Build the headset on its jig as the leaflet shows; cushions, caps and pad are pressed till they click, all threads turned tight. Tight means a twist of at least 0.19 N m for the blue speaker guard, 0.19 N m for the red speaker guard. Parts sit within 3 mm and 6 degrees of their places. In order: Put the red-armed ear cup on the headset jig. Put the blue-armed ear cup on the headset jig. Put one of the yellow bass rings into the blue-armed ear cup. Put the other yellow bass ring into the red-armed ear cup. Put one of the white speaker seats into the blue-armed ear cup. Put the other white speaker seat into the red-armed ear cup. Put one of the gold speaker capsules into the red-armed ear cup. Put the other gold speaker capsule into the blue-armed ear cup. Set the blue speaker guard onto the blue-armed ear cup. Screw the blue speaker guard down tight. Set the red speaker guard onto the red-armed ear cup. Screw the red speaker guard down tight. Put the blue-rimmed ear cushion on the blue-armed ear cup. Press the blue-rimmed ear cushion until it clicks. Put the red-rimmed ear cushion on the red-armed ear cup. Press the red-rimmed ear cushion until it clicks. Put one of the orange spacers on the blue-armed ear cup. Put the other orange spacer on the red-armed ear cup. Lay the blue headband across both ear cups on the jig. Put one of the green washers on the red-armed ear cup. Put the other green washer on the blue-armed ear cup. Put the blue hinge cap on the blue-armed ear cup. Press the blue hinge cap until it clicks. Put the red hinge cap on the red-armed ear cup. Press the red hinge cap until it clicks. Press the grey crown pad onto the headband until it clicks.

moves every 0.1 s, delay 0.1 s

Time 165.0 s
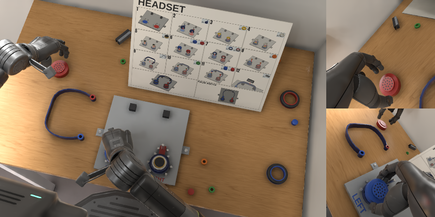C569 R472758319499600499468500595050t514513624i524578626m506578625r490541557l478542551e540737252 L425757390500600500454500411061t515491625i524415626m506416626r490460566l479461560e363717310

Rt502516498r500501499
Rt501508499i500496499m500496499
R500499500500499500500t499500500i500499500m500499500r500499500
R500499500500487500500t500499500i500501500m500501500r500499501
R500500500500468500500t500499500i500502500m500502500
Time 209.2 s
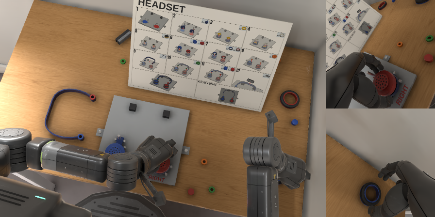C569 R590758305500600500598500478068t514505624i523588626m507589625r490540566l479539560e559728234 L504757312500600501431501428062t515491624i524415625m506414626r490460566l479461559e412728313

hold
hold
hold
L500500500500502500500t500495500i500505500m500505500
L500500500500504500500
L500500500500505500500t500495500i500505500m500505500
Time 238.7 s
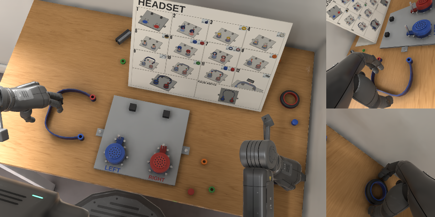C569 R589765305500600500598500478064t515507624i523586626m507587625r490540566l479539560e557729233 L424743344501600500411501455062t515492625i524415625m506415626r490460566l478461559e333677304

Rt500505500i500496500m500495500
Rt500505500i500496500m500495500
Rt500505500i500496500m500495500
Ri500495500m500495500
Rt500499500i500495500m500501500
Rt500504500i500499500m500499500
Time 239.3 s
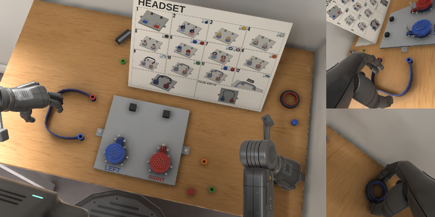C569 R589765305500600500598500478055t515511624i524581626m507581625r490540566l479539560e557729233 L424744344501600500411501455062t515492625i524415625m506415626r490460566l478461559e333677304

Rt500510499i500498499m499497499r500501498l500501498
Rt501516498i500496499m499494499r500500497l501500497
R500495500t501513499l501501497
R500484500t501513499i499492500m500492499r500500497l501501497
R497472501500498500500r500500497
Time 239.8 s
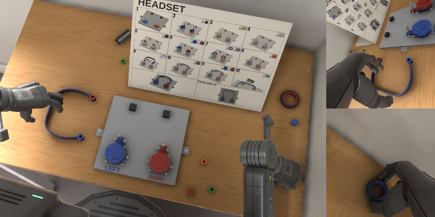C569 R589762305500600500598500478051t515514624i524581625m506581625r490540563l479540556e558729233 L424744344501600500411501455062t515492625i524415625m506415626r490460566l478461559e333677304

R487466503500494500500m500492499r500500497l500500498
R477467506500489500500r500500497l500500498e492507508
R464475508500480500500e485511503
R454485510500472500500t500513498m500494499r500501497l500501498 Le500496502
R449494510499467500500
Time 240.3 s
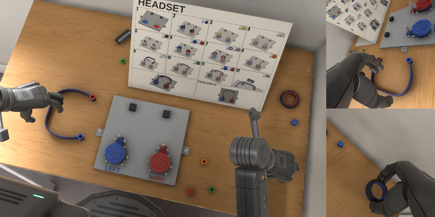C569 R575749308500600500600500505050t515514624i523579626m506579625r491540559l479541553e555731234 L424744344501600500411501455062t515492625i524415625m506415626r490460566l478461559e333676304

R448498511500466500500
R448501510500466501500r499501499l500501498
R448500511500467501500
R448500511500466501500
R448500511500466500500t501512499r500501499e506496503
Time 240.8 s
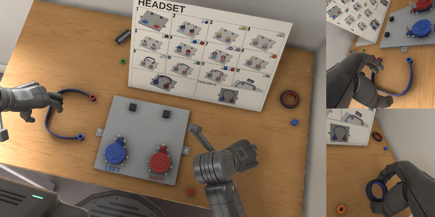C569 R546748314501600500576500565049t515515624i523579626m506579625r490542557l478542551e556730230 L424744344501600500411501455062t515492625i524415625m506415626r490460566l478461559e333676305

R448501511500466501500e507497506
R448500511500466501500e505498510
R447500510500466501500e502500513
R447500508500466501500e501501515
R447500506500466501500e500502517
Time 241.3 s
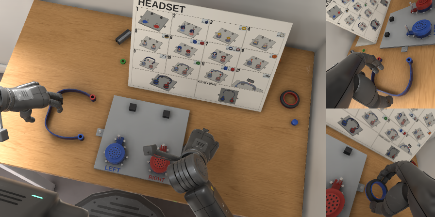C569 R522749318501600500532500595049t515515624i523579626m506579625r490542556l478542551e558729236 L424744344501600500411501455062t515492625i524415625m506415626r490460566l478461559e333676305

R448500504500467501500e499502520
R447500503500466501500
R447500502500466501500
R448500501500467501500
R450500500500469501500
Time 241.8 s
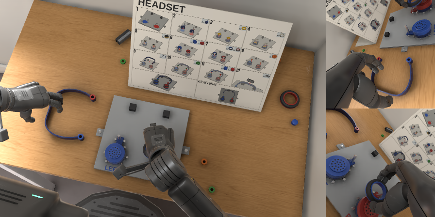C569 R495749319501600500473500596049t515515624i523579626m506579625r490542556l478542551e555731248 L424744344501600500411501455062t515492625i524415625m506415626r490460566l478461559e333676305

R455500500500472501500
R461500500500475501500
R468501500499479501500
R474501500500484501500
R482502500500489501500
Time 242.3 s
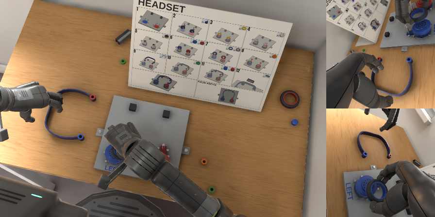C569 R475749319500600500437500577049t515515624i523579626m506579625r490542556l478542551e550732260 L424744344501600500411501455062t515492625i524415625m506415626r490460566l478461559e333676305

R490503500500494500500
R495502500
R499500500
R501499500500500501500
hold
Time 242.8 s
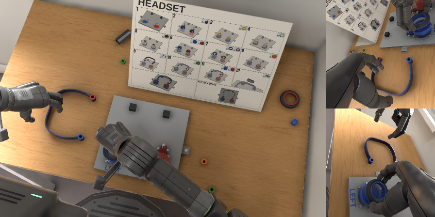C569 R472750319500600500432500574052t515513625i523580626m506580625r490542556l478542551e548732262 L424744344501600500411501455062t515492625i524415625m506415626r490460566l478461559e333676305

hold
R501501500t501523496i499490499m500489498r500501500l500500501
R501503500t502533492i499485497m500485496
R501505500t502534492i499484497m500484496
R501505500i499483497m500483496
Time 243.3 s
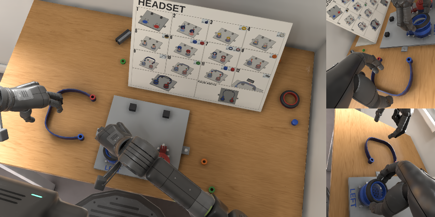C569 R472751319500600500432500574052t515513624i524580625m506580625r490543556l478542551e549732261 L424744344501600500411501455062t515492625i524415625m506415626r490460566l478461559e333676305

R501505500
R501505500
R501505500
R501505500
R501505500
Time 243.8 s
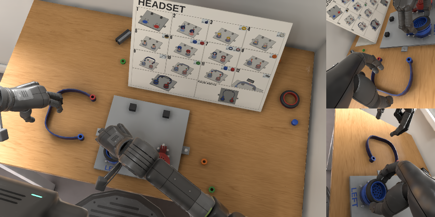C569 R472754319500600500432500574052t514513625i524580625m507580625r490543556l478542551e549733260 L424744344501600500411501455062t515492625i524415625m506415626r490460566l478461559e333676305

R501505500
R501506500
R501508500
R501510500
R501511500
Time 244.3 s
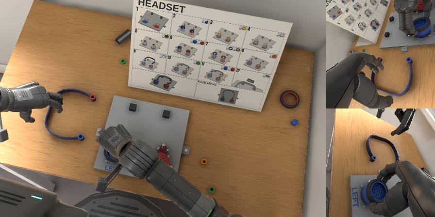C569 R472755319499600501432499574052t514512624i524579625m507580625r490543556l478542551e549733259 L424743344501600500411501455062t515492625i524415625m506415626r490460566l478461559e333676305

R501513500
R502515500
R502515500
R502515500
hold
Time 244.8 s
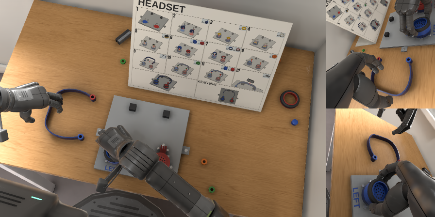C569 R472757319499600501432499574050t514513624i524577625m507578624r490543556l478542551e549733258 L424744344501600500411501455062t515492625i524415625m506415626r490460566l478461559e333676305

R502511500
hold
hold
R501503500 L501500501
R501500500
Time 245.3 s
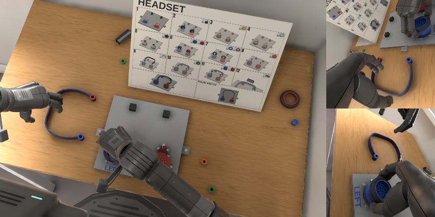C569 R472758319500600501432499574049t514513624i524576625m506578624r490543556l478542551e549733258 L424743344501600500411501455062t515492625i524415625m506415626r490460566l478461559e333676305

R501500500
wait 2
Rt503526495i498490498m500489497
Rt501509499i499497499m500496499
Rt500499500i500501500m500501500
Rt500499500i500501500m500501500
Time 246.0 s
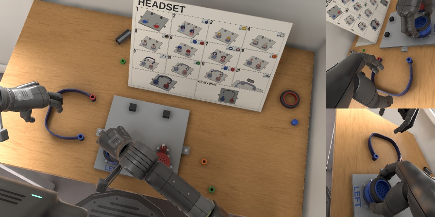C569 R472758319500600500432500574051t514512624i524578625m506579625r490543556l478542551e549733258 L424744344501600500411501455062t515492625i524415625m506415626r490460566l478461559e333676305

Rt500498500i500502500m500502500
Rt500498500i500502500m500502500
Rt500495500i500506500m500505500r500499501l500499501
Rt501494500i500508501m500508501r500500503
Rt501496500m500505501r500498506l500499503
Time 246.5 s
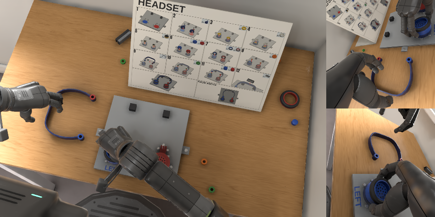C569 R472758319500600500432500574060t514508624i524582625m506583625r490543557l478541552e549733258 L424744344501600500411501455062t515492625i524415625m506415626r490460566l478461559e333676305

Rt501499500i499503500r500499503l501498506
R501498501r500497504
R501495501r500498503l500500503
R501492501l500500502
R501491500r500500502
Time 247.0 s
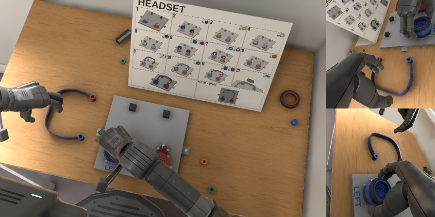C569 R472757319500600500432500574066t515506624i524587625m506587626r490539563l478540558e549733259 L424744344501600500411501455062t515492625i524415625m506415626r490460566l478461559e333676305

R501490500
R501490500r500501502l501500501
R501490501
R501490501
R501491500
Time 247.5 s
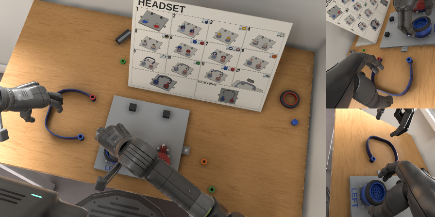C569 R472752320500600500432500574066t515506624i524587625m506587626r490540566l479539560e548732261 L424744344501600500411501455062t515492625i524415625m506415626r490460566l478461559e333676305

R501494500
hold
hold
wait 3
R502500500
hold
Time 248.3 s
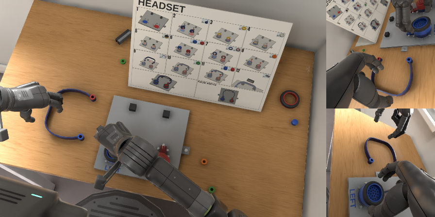C569 R472750320500600500432500574066t515506624i524587625m506587626r490540566l479539560e548732262 L424744344501600500411501455062t515492625i524415625m506415626r490460566l478461559e333676305

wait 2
Rt500506500i500494500m500494500
Rt500512500i500488500m500489500
Rt500512500i500488500m500488500
R501499500t500511500i500494500m500495500
Rt500503500i500495500m500495500
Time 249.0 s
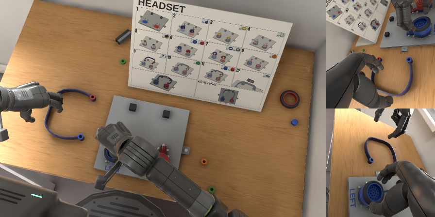C569 R472750320500600500432500574044t515517624i524576625m506576626r490540566l479539560e549732262 L424744344501600500411501455062t515492625i524415625m506415626r490460566l478461559e333676305

Rt500502500
Ri500499500m500498499
Rt501512498i500495499m500494498r500500498l500500498
Rt500502500i500499500m500498500r499500500l500499500
Rt501512498i499494499m500493499r500500499l500500499
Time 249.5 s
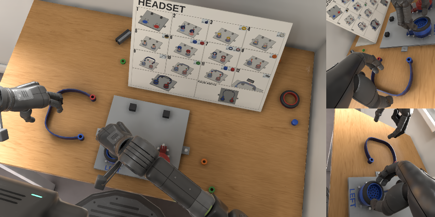C569 R472750320500600500432500574031t515525624i524571625m506570624r490540565l479539559e549732262 L424744344501600500411501455062t515492625i524415625m506415626r490460566l478461559e333676305

Rt500496501i500502501m500502501r500500501l500500501
hold
hold
hold
hold
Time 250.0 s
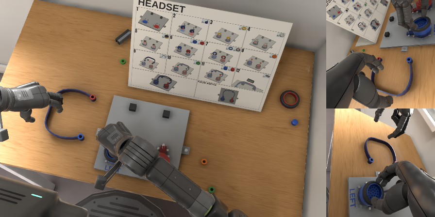C569 R472750320500600500432500574034t515522624i523572626m506571625r490540566l479539560e549732262 L424744344501600500411501455062t515492625i524415625m506415626r490460566l478461559e333676305

R501501499
R501502499499500499500
R501504499
R500505500500500500500
R501506500
R502508499
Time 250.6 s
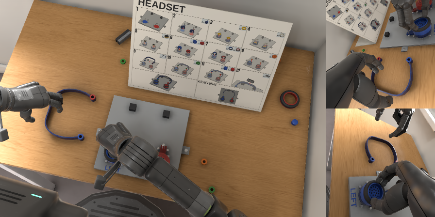C569 R472751319500600500432500574035t515521625i523571625m506571625r490540566l479539560e548732261 L424744344501600500411501455062t515492625i524415625m506415626r490460566l478461559e333676305

R502510499m500501500
R502512500t500501500
R502515500
R502516499i501502500m500502501
R502518499i501503500
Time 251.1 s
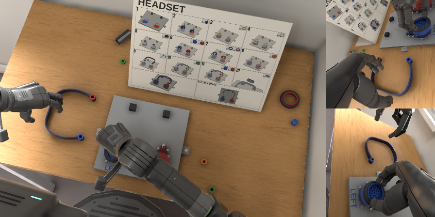C569 R472752320500600501432499574035t515520624i523570625m506571625r490540566l479539560e548732261 L424744344501600501411501455062t515492625i524415625m506415626r490460566l478461559e333676305

R502521499t500503500i501504500
R502523499i501504501
R502500500t500509499i500499500m500498500
R501500502500500500500t501519496i499494499m500493498r500500497l500500497
Rt502526492i499487497m500487496l501500497
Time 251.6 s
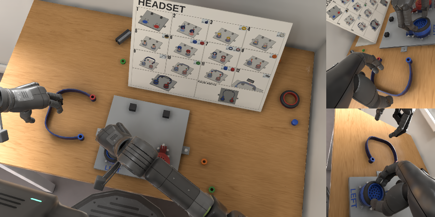C569 R472752320501600499432501574026t515528623i523569624m506569624r490540565l479539559e548733262 L424744344501600500411501455062t515492625i524415625m506415626r490460566l478461559e333676305

Rt502521493r500500497
Rr500500497l501501498 L501499499
R501499499t500503500m500499500l501500498
Rt498475507i501513503m500513504r500500502l500500502
Rt498476507r500499503l500500502
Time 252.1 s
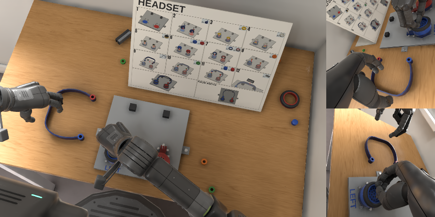C569 R472752320500600500432500574000t517547617i523559622m506559621r490540561l479540555e548733261 L424744344501600500411501455062t515492625i524415625m506415626r490460566l478461559e333676305

Rt499479505r500500502l500500502
Rt500491502i500506502r500500502l500500502
Rt500495501i500504501m500502501
Rt500495501m500502501
Rt500491501i500503500m500506501r500501501
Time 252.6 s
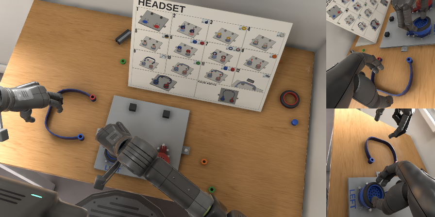C569 R471752320500600501432500574032t515525624i523573626m506571625r490540565l479539559e548733261 L424744344501600500411501455062t515492625i524415625m506415626r490460566l478461559e333676305

Rt500483501i500508500m500513501
Rt500475499i500513500m500520500
Rt500477498m500512499
Rt500483498i500507500m500504500
Rt500498500m500499500
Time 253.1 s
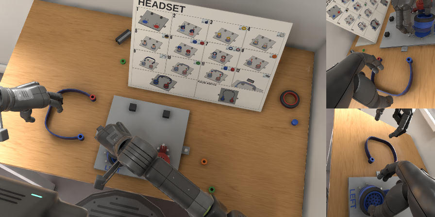C569 R472752320500600500432500574075t515498623i523586626m506589625r490541566l479540559e548733261 L424744344501600500411501455062t515492625i524415625m506415626r490460566l478461559e333676305

Rt500507501
Rt500510501
hold
hold
R505496501500501500500
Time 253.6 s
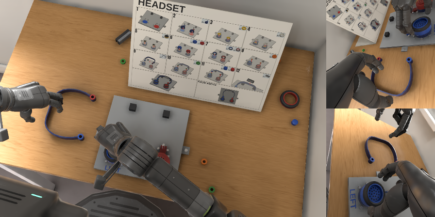C569 R472752320500600500432500574067t515506624i524587626m506588625r490541566l479540559e548733261 L424744344501600500411501455062t515492625i524415625m506415626r490460566l478461559e333676305

R513489502500503500500
R526487505500508500500
R540490508500514501500
R550496510500518500500
R554499511500520500500
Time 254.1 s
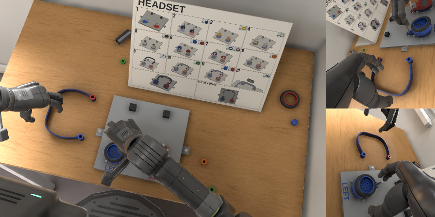C569 R484748322500600500443500582066t515506624i524587626m506588625r490541566l479540559e556729257 L424744344501600500411501455062t515492625i524415625m506415626r490460566l478461559e333676305

R556500512500520500500
R556500511500520500500
R554500511500520500500
R554500511500520500500
R555500512500520500500
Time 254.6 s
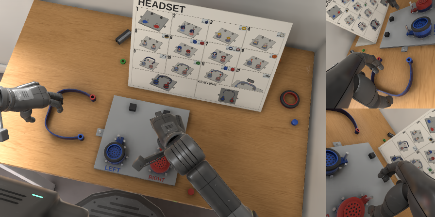C569 R511748328499600500476499597066t515506624i524587626m506588625r490541566l479540559e567723246 L424744344501600500411501455062t515492625i524415625m506415626r490460566l478461559e333676305

R555500511500520499500
R554500511500520499500
R554500511500520500500
R554500512500521500500
R555500512500521500500
